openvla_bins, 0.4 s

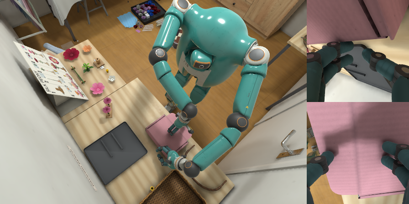R 137 153 1011, -13 47 87, -78 49 -38, 70, tips 0 -44 146, 12 42 147, -12 43 147. L 34 284 960, -58 -6 81, -4 100 4, 12, tips 0 15 145, 12 -14 147, -12 -14 146. Base. Camera 1050, 7 -43 -90

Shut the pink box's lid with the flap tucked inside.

126 133 135 102 94 142 155 128 123 128 128 133 128 128 133 128 128 128 128 128 128 128 24 128 128 128 128 128 127 128 128 128 128 128 128
